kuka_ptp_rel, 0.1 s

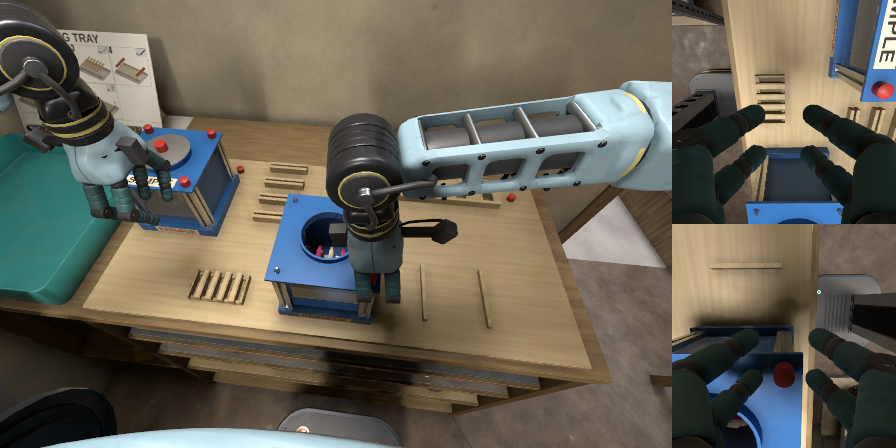R joints 103 17 -99 115 -80 92 95, 333 -31 1049, 0 -20 -98, -100 -1 0, 36, tips 18 -26 131, 19 26 131, -19 26 131, -19 -26 131. L joints 121 82 -109 123 -80 97 41, 379 327 1105, 1 0 -100, 100 -1 1, 27, tips 19 22 131, 19 -22 131, -19 -22 131, -19 22 131. Torso joints 767. Base. Head 7 54. Camera 126 11 1457, 58 7 -81, 13 -99 0

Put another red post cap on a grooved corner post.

R: PTP_REL {A1 0.89, A2 0.48, A3 1.08, A4 -0.12, A5 1.25, A6 1.03, A7 -0.50}
R: GRIP(36.3)
L: GRIP(27.8)
